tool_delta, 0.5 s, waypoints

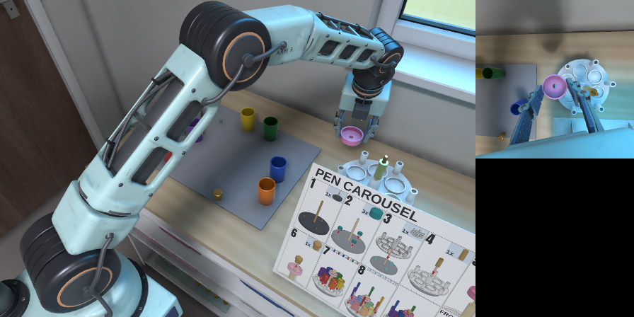R 275 625 646, 9 97 24, 94 0 -34, 57. Base. Camera 822, -3 74 67, 100 4 0

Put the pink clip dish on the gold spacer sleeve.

R478595460492500528496
